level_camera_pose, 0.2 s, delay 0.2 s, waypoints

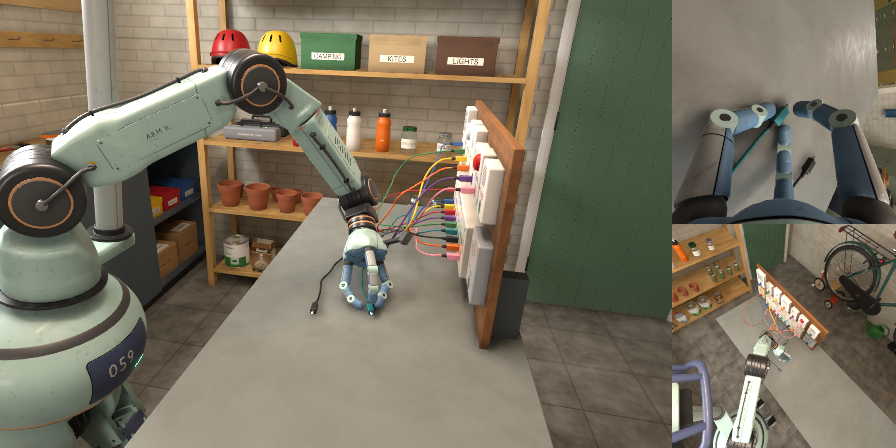R 81 457 764, 9 61 -79, -82 -41 -41, 25, tips 0 -20 146, 18 10 146, -18 10 146. Base. Camera 477, 1 36 93, 100 -3 0
R520614441509561421418459459025t500500500i500500500m500500500 B500500500

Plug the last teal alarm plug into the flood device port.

R520615441510561422417462459012t500508500i493497500m505497500
